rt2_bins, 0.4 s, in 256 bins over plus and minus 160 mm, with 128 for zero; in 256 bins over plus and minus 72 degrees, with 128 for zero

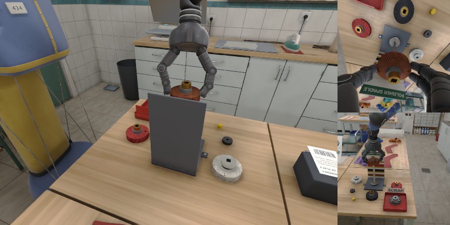R 899 -260 242, 5 -37 -93, 99 13 0, 82, tips 0 -53 176, 15 50 178, -15 51 178. Camera 951 -726 460, -18 82 -54, 98 22 1

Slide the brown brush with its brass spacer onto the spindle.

0 128 127 87 128 128 128 143 128 128 128 128 128 128 128 128 128
